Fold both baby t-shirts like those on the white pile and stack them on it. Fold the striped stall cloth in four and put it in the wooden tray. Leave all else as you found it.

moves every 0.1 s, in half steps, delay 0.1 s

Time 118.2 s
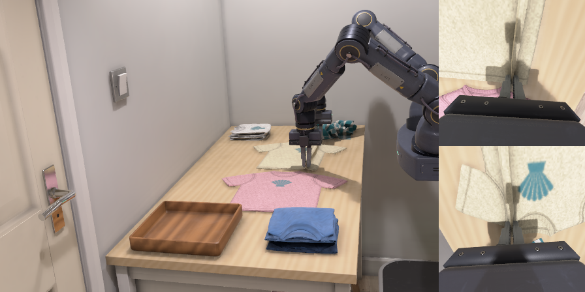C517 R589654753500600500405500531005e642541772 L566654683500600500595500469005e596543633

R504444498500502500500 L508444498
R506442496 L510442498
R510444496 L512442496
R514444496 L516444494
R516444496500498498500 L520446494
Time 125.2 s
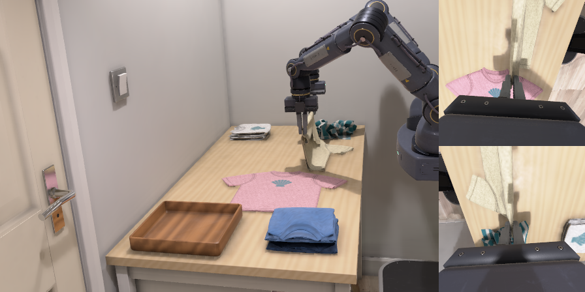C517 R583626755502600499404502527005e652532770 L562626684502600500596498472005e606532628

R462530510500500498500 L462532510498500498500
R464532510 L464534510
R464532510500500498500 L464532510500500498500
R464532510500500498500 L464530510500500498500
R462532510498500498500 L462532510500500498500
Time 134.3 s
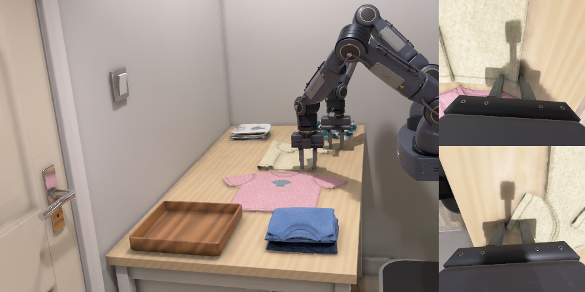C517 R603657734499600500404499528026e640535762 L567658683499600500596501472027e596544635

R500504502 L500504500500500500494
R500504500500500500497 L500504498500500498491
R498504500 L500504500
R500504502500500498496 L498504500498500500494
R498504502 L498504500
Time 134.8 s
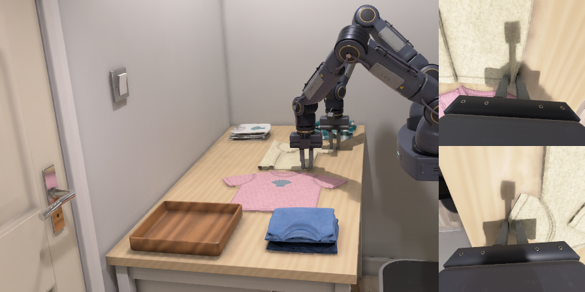C517 R602657735499600500404499528015e640536762 L566658683500600501596500472017e595544635

R500504502500500500497 L500504500
R498504500500500500500 L498504500500500498497
R500504500500500498497 L498504500
R498504502 L498504500500500500500
L498504500500500500495
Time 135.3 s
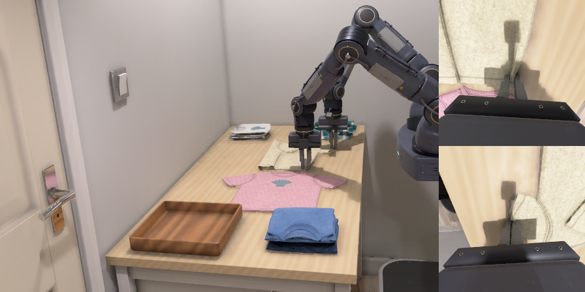C517 R601657735500600500404500528003e640536762 L565657684500600500596500472010e595545635

R498504502 L498504500
L498504500
R500504500
hold
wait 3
R500498500
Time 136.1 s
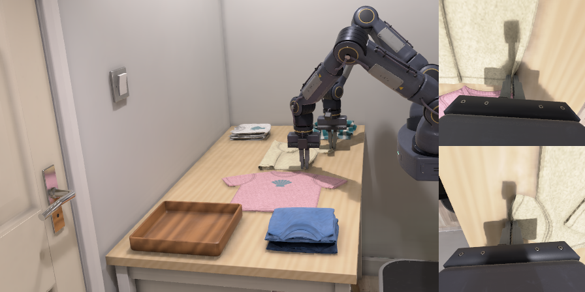C517 R600657735500600500404500528003e639537762 L564657684500600500596500472004e595545636

R498492500 L500500500
R494480502 L500496500
R490466502 L498490500
R486458504 L498484500
R482456506500498502500 L498482500
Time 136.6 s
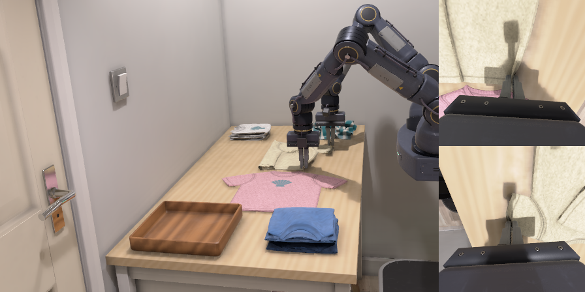C517 R598652736500600500404500528003e642535763 L563656684500600500596500472004e595545635

R478460506 L496484500
R476462506 L494486500
R474466506 L494488502
R470470508 L494488502500500498500
R466472510 L492488502500500496500
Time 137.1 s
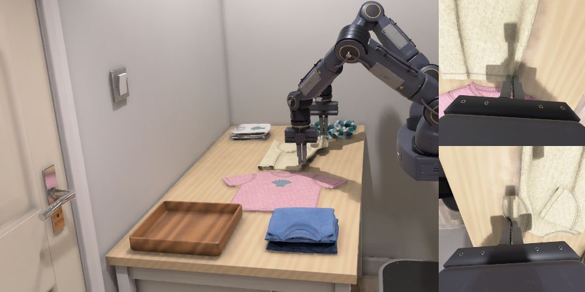C517 R591642738500600500404500527003e645533764 L562652684501600500596499472004e596544634

R464474510 L490490502498500494500
R460476512 L488490504498500492500
R458478512 L488492504498500490500
R456482512 L488494504496500490500
R456486512 L488494502496500490500
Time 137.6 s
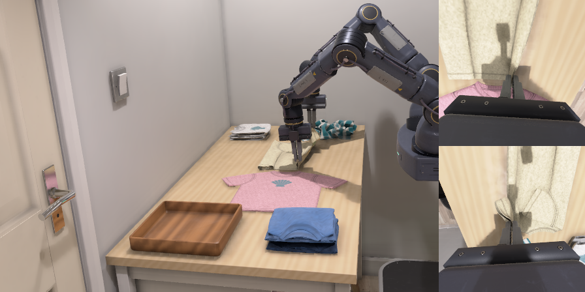C517 R580635741500600500404500528003e643535764 L558650685508600498596492472004e594546635

R458492512500500500500 L490496504498500490500
R460498512 L490498502498500490500
R460506510500500498500 L490500502496500490500
R458512512498500496500 L488502504496500490500
R458518512498500494500 L488504504496500490500
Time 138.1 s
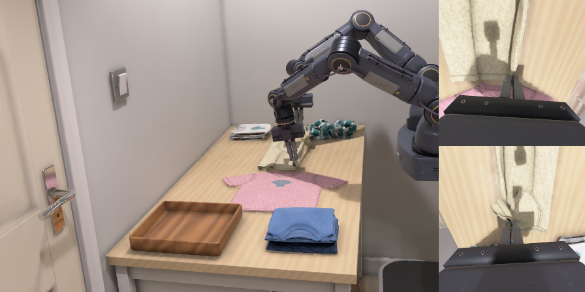C517 R568635744501600500404501528003e636541764 L555650686518598495594482473004e590552638

R460522512498500494500 L490504502496500488500
R462524510498500492500 L492504502498500488500
R464526510498500492500 L492504502498500490500
R468528508498500492500 L490506502496500490500
R472528508498500494500 L492506502496500490500
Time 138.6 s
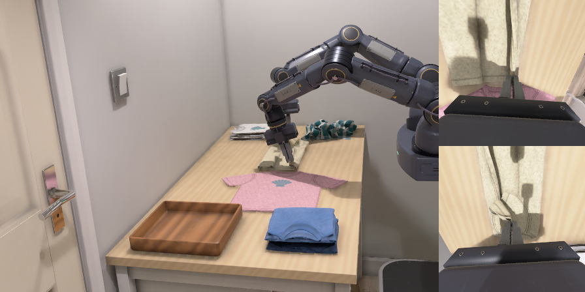C517 R557642748509600497404509527003e625553762 L551651687528596492592471473004e587560642

R476530508498500494500 L494508502498500490500
R478534508498500492500 L494510502498500490500
R482534506498500492500 L494512502496500490500
R486532504498500494500 L496512500496500492500
R492522502500500496500 L500506500498500496500
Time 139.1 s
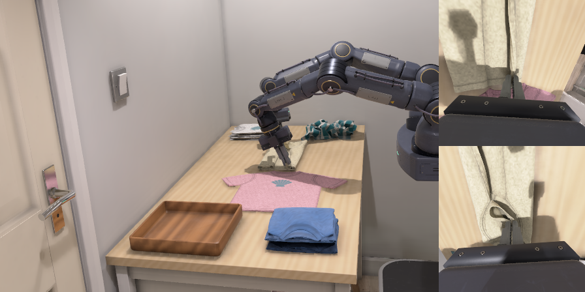C517 R550651750516598495405517527003e616568758 L549654688537592489588461474004e584569647

R496512500 L502502500500500498500
R500504500500500500500 L502500500500500498500
hold
R502498500
hold
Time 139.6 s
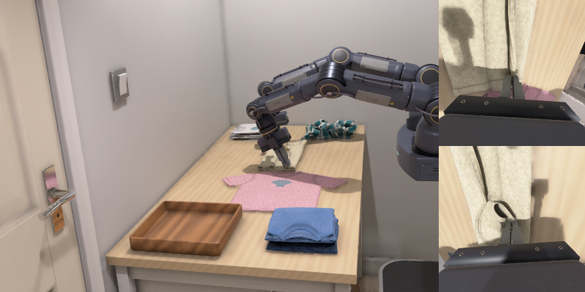C517 R549654750518598494406519527003e614573756 L549655688539591489588459475004e583572649

hold
R502498500500500500505 L500498500500500502504
R500498500502500502520 L498496500502500504519
R496496500502500506500 L496494502504500508500
R492492502502500508526 L492494502504500512525
R488494504504500510500 L486494504504500516500
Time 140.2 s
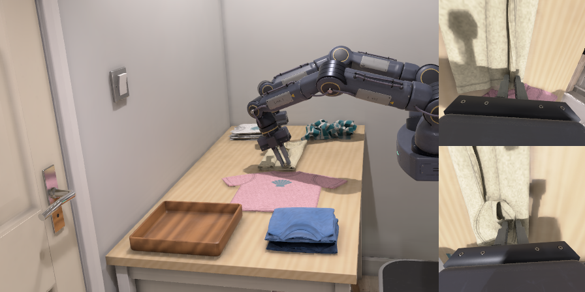C517 R548653750515599495405516527024e614573756 L548654688535593490589464474019e584571648

R482494504504500512500 L482494504504500518504
R478494506504500512500 L478494506506500520500
R478496508504500512500 L476494508506500520500
R484496504502500510500 L480496506504500518500
R492494502502500508500 L490494504504500514500
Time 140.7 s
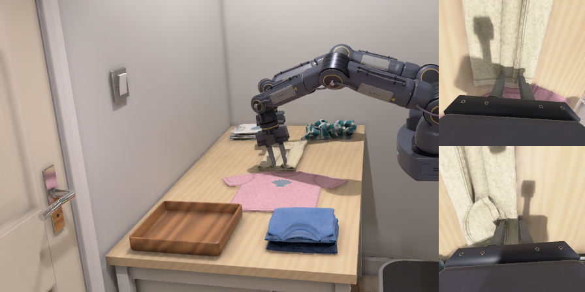C517 R542652752505600499404505528029e615571756 L542653690519598495594480473030e585565646

R498490502502500508500 L496490502504500512500
R500486500502500508500 L498486500504500510500
R500482500502500508500 L500482500504500508500
R500480498502500506500 L500480500502500508500
R500474498502500506500 L500476500502500508500
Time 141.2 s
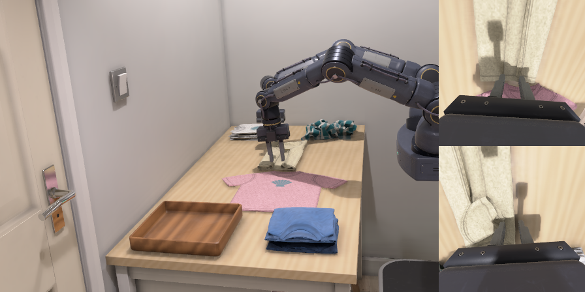C517 R541649752498600501404498528029e617566758 L540650691509600498596491472030e587559643

R500472498 L500472500502500506500
R502472498500500502500 L502474498
R502476496500500502500 L502476500500500502500
R502482498 L502482500
R502488498 L502488500
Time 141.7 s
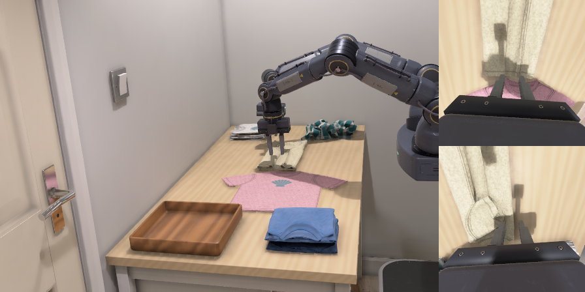C517 R541642751495600502404495528029e619562758 L540644691505600499596495472030e590554642

hold
R500496500
hold
hold
R504500498500498500500 L502498498500496502500
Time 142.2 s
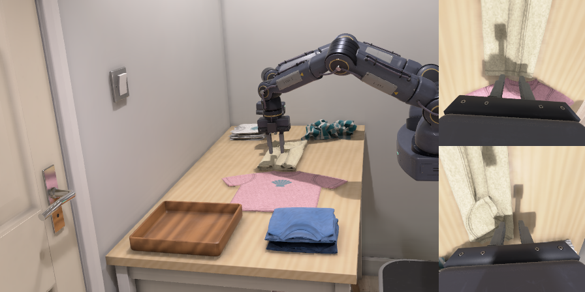C517 R541641752495600501404495528029e619561757 L540643691505600499596495472030e590553642

R504500498500494500503 L504498498500494504500
R502498498502488502500 L506498498502490504500
R502498498502484502505 L510498500502482506503
R500498494502478502500 L512498498502476508500
R500498492502474502500 L512498498502474510505
